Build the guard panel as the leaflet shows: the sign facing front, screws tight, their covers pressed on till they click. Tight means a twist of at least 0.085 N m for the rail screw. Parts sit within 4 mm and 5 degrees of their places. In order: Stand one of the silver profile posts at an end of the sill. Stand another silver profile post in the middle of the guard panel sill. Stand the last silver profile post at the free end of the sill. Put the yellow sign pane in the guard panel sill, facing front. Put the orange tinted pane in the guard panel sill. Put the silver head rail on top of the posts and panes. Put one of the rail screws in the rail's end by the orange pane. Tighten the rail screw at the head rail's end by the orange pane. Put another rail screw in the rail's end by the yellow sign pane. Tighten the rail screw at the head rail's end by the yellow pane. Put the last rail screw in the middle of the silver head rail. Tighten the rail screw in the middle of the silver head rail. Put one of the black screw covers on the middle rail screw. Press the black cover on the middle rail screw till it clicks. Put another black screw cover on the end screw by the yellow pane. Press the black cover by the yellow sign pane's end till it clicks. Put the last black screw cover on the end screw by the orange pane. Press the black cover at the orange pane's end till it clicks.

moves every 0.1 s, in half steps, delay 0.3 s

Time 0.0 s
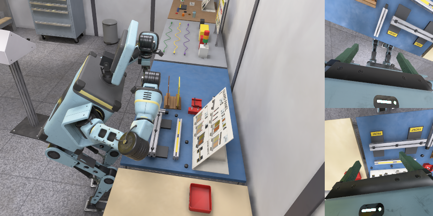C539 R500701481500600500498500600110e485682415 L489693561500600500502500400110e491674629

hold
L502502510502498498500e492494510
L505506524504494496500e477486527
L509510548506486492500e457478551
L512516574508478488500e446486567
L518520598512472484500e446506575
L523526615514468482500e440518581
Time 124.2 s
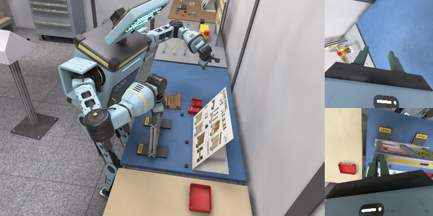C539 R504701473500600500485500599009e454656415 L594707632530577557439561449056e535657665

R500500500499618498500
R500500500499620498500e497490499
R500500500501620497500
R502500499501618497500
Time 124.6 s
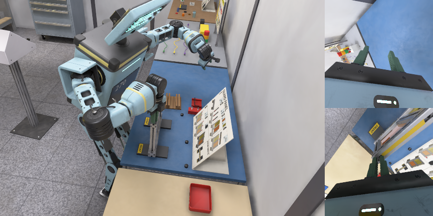C539 R504701473500600500568500574009e454654415 L594706632530577557439561449056e535657665

R500500500499618498500e497486499
R500500500499620498500
R500500500499620498500
R502500499499618498500
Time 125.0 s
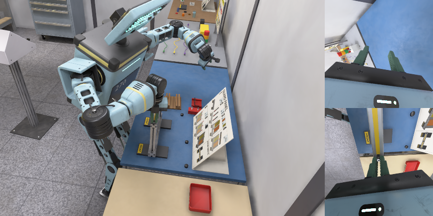C539 R504701473500600500600500494009e454652415 L594707632530577557439561449056e535657665

R502500499499618498500e498488501
R500500500499620498500
R500500500499620498500
R500500500499618498500e498488501
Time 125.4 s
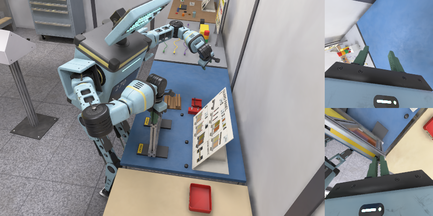C539 R504701473500600499558500418009e454650416 L594707632530577557439561449056e535657665

R502500499499618498500
R500500500499620498500
R500500500499620498500e496484500
R500500500499618498500
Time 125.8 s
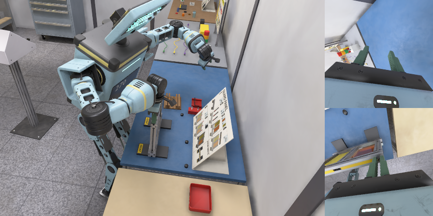C539 R504701473500600499473499404009e453648416 L594707632530577557439561449056e535657665

R502500499499618498500
R502500499501620497500
R502500499501612497500e496488502
R499500498500568500500
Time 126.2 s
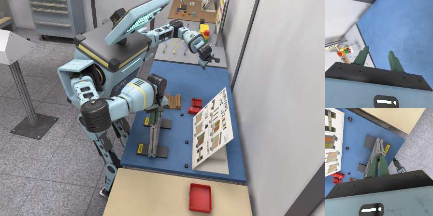C539 R504701473499600499408499461009e453645416 L594707632530577557439561449056e535657665

R499500498500524500500
R500500500
hold
R500500500500500500515
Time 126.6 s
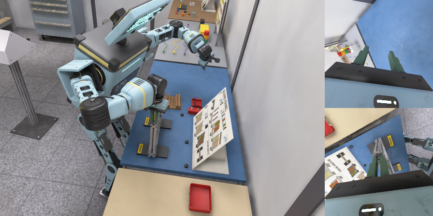C539 R504701473500600500406500533009e452643416 L594707632530577557439561449056e535657665

R500500500500500500509
R500500500500490500500
R500500500500448500500
R500500500500404500500
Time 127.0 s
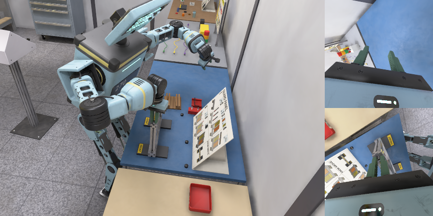C539 R504701473500600500406500535017e452643416 L594707632530577557439561449056e535657665

R500500500500386500500e502510499
R500500500500382500500
R500500500500380500500
R500502500498380501500e502508499
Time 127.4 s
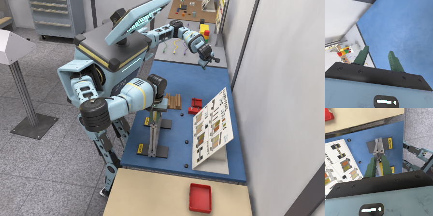C539 R504701473500600500400500499018e452645416 L594707632530577557439561449056e535657665

R500500500498380501500
R500500500501380502500
R500502500501382502500e501512497
R500500500500382500500
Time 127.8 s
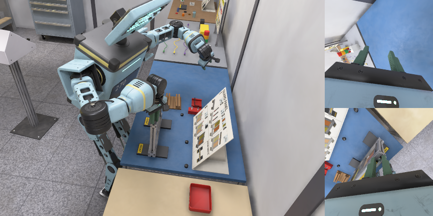C539 R504701473500600500438500422018e453647416 L594707632530577557439561449056e535657665

R500500500500380500500
R500498500500380500500e500506500
R500500500501380502500
R500500500501380502500
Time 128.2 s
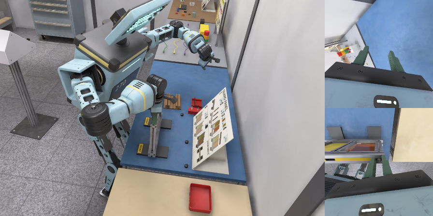C539 R504701473500600500522500403018e453649416 L594707632530577557439561449056e535657665

R500502500500382500500e502510499
R500500500500382500500
R500500500500380500500
R500500500501380502500e503506501
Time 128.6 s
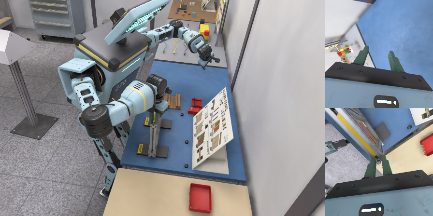C539 R504701473500600500590500457018e453652415 L594707632530577557439561449056e535657665

R498500501501380502500
R500500500500382500500
R500500500500382500500e504506503
R500500500500382500500
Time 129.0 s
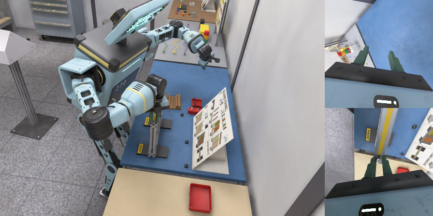C539 R504701473500600500590500543018e454653415 L594707632530577557439561449056e535657665

R500500500500380500500
R500502500498380501500e503508501
R500500500498382501500
R500500500501390502500
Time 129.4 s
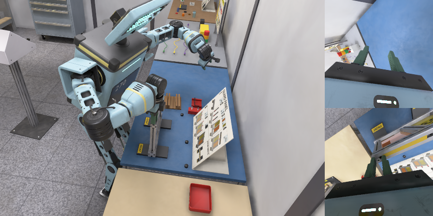C539 R504701473500600500524500597018e454655415 L594706632530577557439561449056e535657665

R500502500501430502500
R500500500500474500500
hold
hold
